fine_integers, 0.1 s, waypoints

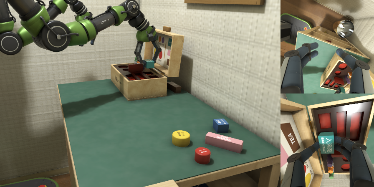R 683 -18 142, 9 -1 -100, -100 4 -9, 32, tips 0 -25 145, 12 23 146, -12 23 146. L 458 282 192, 0 -1 -100, 96 29 0, 45, tips 0 32 145, 12 -31 146, -12 -31 146. Base. Camera 263 -1071 397, 32 88 -34, 94 -34 0
68303,-1835,14167,-21366,22279,-1061,3163,0,-2540,14471,1151,2340,14650,-1152,2325,14644,45803,28226,19171,18635,25219,-32,4533,0,3190,14524,1151,-3052,14649,-1151,-3054,14636,0,0,0

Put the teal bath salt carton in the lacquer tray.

68901,-576,11496,-21814,21966,-1009,1719,0,-1827,14271,1152,1752,14525,-1152,1646,14441,45831,28200,19215,18635,25217,-39,4526,0,3197,14519,1152,-3063,14642,-1152,-3065,14629,-8,-82,-2
